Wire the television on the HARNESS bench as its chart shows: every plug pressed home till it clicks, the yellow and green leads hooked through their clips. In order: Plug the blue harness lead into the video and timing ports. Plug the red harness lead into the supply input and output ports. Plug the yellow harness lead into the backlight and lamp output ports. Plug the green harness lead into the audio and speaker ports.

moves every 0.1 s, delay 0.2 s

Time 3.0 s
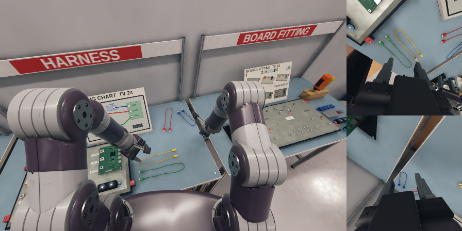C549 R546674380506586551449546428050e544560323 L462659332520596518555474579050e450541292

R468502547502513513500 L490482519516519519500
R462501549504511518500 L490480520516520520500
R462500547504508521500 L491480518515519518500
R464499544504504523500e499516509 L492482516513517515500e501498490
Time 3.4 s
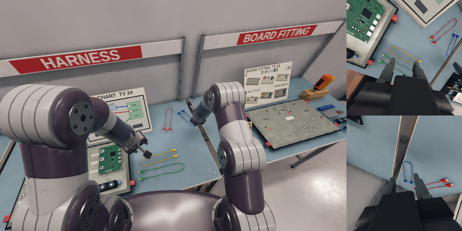C549 R535676399504586551430539440050e537566330 L459652339501593536580478556050e454537288

R464499544505499526500e502517506 L493482516513518514500e498501487
R463499547507496529500 L494483516512519514500
R469503547507495526500 L496485515512519512500
R479511538504495518500 L499489513510518509500
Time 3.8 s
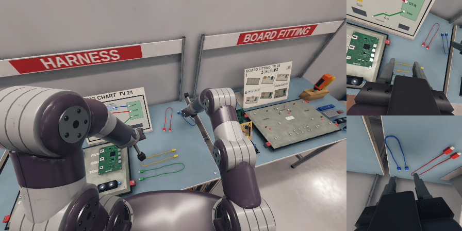C549 R520677417479581555418516445050e537577336 L456645347494584554595489528050e455535284

R488513524503497510500 L500492509508514506500
R494515511 L500494505505509504500
R498512504 L500496501503505502500
R500508501 L500498499
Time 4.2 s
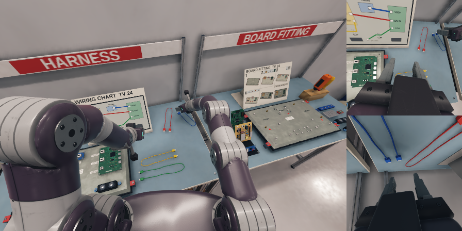C549 R511682430459572557419500441050e539596342 L455641352499575566600499504050e453536280

R501505500
R501504499
R501503499
R501502499
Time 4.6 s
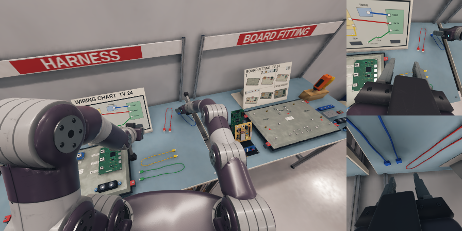C549 R511686431459571557419500441050e539601343 L455640353500574567600500501050e453537280

hold
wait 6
R500498498 L500498498
R500498497
hold
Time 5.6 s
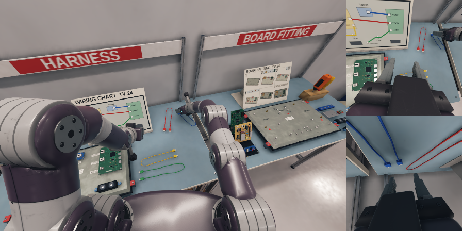C549 R511687431459571557419500441050e539603343 L455641353500574567600500501050e453537280

hold
hold
R500502500500500500495
R500507502500499500482
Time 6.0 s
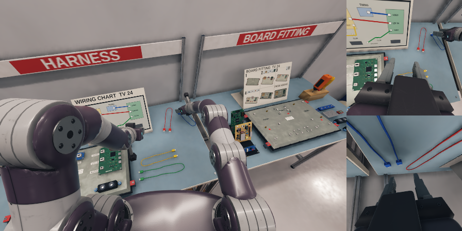C549 R511686431459571557419500441050e539602343 L455640353500574567600500501050e453536280

R500515505
R500520508501499500500
R500521508501499501500
R499519506501499501500
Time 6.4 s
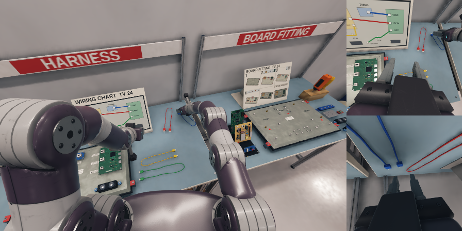C549 R511690432458571557420500441032e539607343 L455640353500574567600500501050e453536280

R499515504
R498509502
R499505501
R499503500
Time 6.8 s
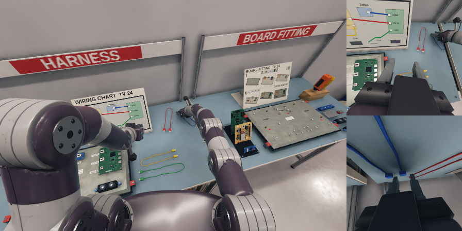C549 R511698435457571556420500440032e540623342 L455640352500574567600500501050e453536280

hold
hold
hold
hold
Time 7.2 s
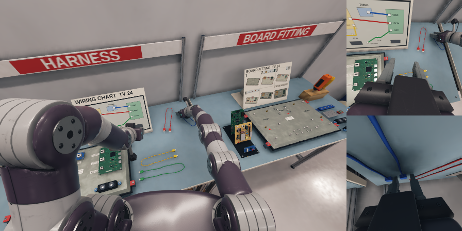C549 R511701435457570556420500440032e540629340 L455640353500574567600500501050e453536280

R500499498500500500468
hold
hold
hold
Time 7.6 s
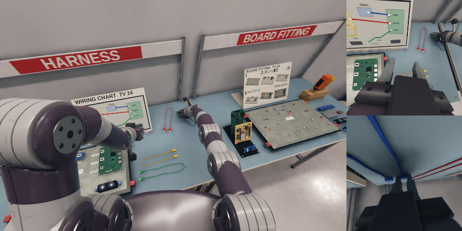C549 R511701436457570557420500440017e540629340 L455640353500574567600500501050e453536280

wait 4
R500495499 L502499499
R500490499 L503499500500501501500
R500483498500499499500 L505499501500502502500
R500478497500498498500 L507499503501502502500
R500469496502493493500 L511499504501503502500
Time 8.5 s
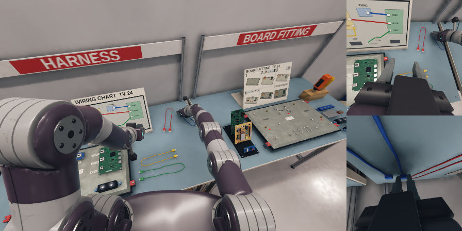C549 R510698436457570557420500440017e540627341 L456640353500574567600501500050e453536280

R499461494504488486500 L514500504501504503500
R498455491505482480500 L516500504501505503500
R498451488505477475500 L518500504502506502500
R499449483505475471500 L520501503502506501500
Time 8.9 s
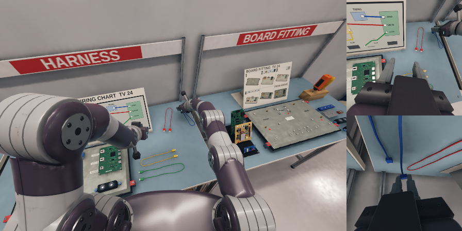C549 R510685435460573555429513431017e539610343 L461641355500574568600505495050e455537282

R500450478504474470500 L521502502502506500500
R501451474504473469500 L522501502502507499500
R502453471503474469500 L523501502502507498500
R504455470501474469500 L523501503503506497500
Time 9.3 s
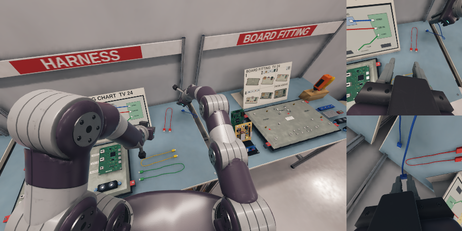C549 R510664428473583549470541414016e535586340 L469641357504572569599506487050e458538285

R506456469501474469500 L524501505503506496500
R508457469500474469500 L525500507503507496500
R509458469500474469500 L525499509502507496500
R511456471500474469500 L526498513502506496500
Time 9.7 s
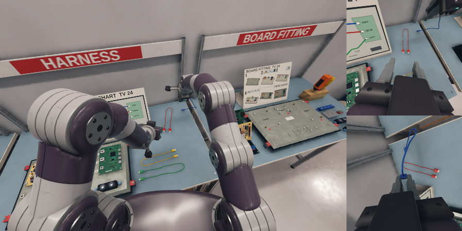C549 R512646416493589545523545414016e530566330 L479642359514569571598503478050e460540288

R512454472501474469500 L527497517502506496500
R513452474501473470500 L528495522502507497500
R514448476502473470500 L530494526501507498500
R513444480503474471500 L531494529500506499500
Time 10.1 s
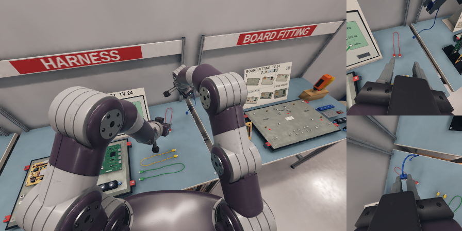C549 R516628404514587548570526433016e528551318 L490642366523566571595499470050e463542292

R512442485504476472500e502485481 L531493531500506500500e513506521
R509445492505480477500e505483473 L528493527500506501500
R506450497505485482500 L526495523500505501500
R503458499504491489500 L521496517500504501500
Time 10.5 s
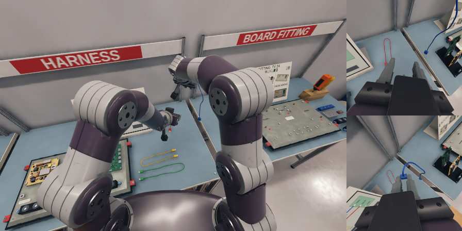C549 R521604397527576559593495464016e529540304 L502639378530566569592499462050e468544300

R501468499502496494500 L516498512500503501500
R500477500 L511497508
R500485499 L507498504500501500500
R500492499 L503499501500501500500
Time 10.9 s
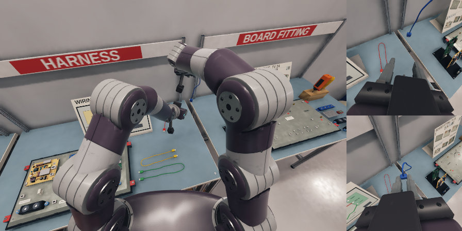C549 R522589397530570565595482476016e531536296 L511639385532567567590500457050e472548305

hold
hold
hold
hold
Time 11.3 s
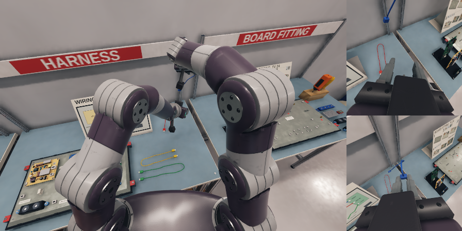C549 R522587397530570565595482475016e531536296 L512639386533567566590500456050e473548306

hold
hold
hold
hold
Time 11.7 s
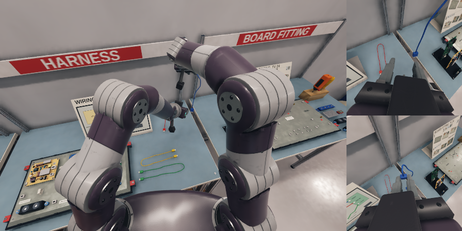C549 R522587397530570565595482475016e531536296 L512639386533567566590500456050e473548306

hold
hold
hold
hold
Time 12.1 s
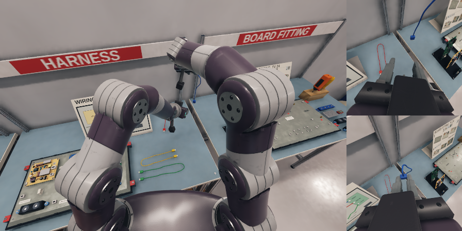C549 R522587397530570565595482475016e531536296 L512639386533567566590500456050e473548306

hold
hold
hold
hold
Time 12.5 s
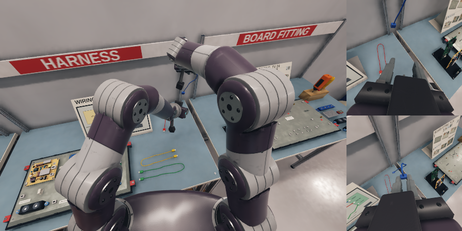C549 R522587397530570565595482475016e531536296 L512639386533567566590500456050e473548306

hold
hold
hold
hold
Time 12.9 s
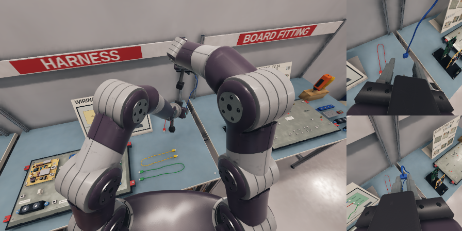C549 R522587397530570565595482475016e531536296 L512639386533567566590500456050e473548306

hold
hold
hold
hold
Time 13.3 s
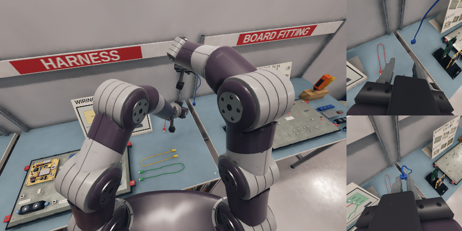C549 R522587397530570565595482475016e531536296 L512639386533567566590500456050e473548306

hold
hold
hold
hold
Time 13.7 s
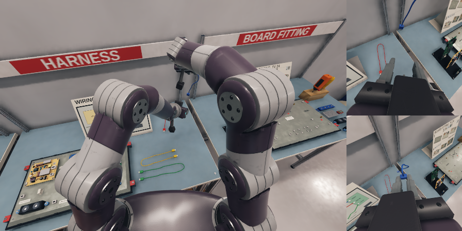C549 R522587397530570565595482475016e531536296 L512639386533567566590500456050e473548306

hold
hold
hold
hold
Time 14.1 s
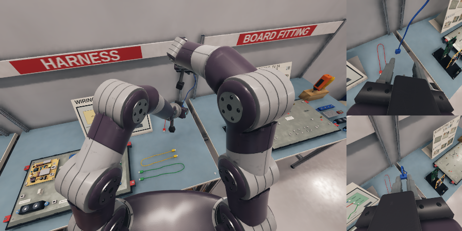C549 R522587397530570565595482475016e531536296 L512639386533567566590500456050e473548306

hold
hold
hold
hold
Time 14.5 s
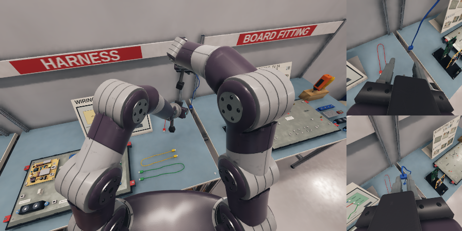C549 R522587397530570565595482475016e531536296 L512639386533567566590500456050e473548306

hold
hold
hold
hold
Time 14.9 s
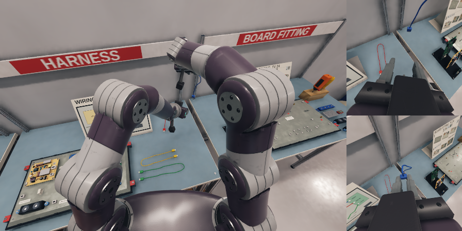C549 R522587397530570565595482475016e531536296 L512639386533567566590500456050e473548306

hold
hold
hold
hold
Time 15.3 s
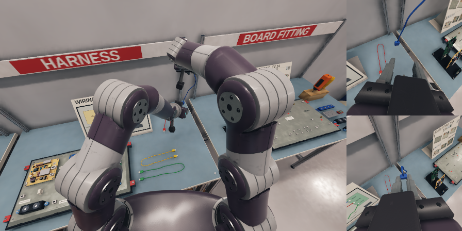C549 R522587397530570565595482475016e531536296 L512639386533567566590500456050e473548306

hold
hold
hold
hold
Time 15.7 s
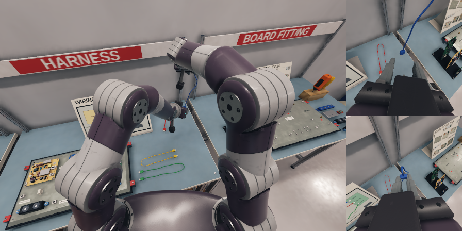C549 R522587397530570565595482475016e531536296 L512639386533567566590500456050e473548306

hold
hold
hold
hold
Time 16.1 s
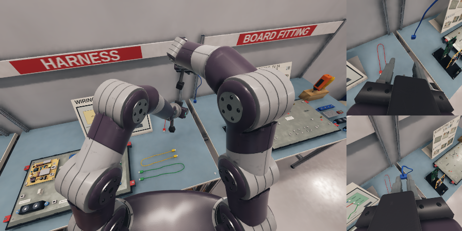C549 R522587397530570565595482475016e531536296 L512639386533567566590500456050e473548306

hold
hold
hold
hold
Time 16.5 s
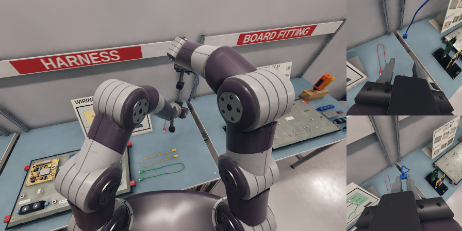C549 R522587397530570565595482475016e531536296 L512639386533567566590500456050e473548306

hold
hold
hold
hold
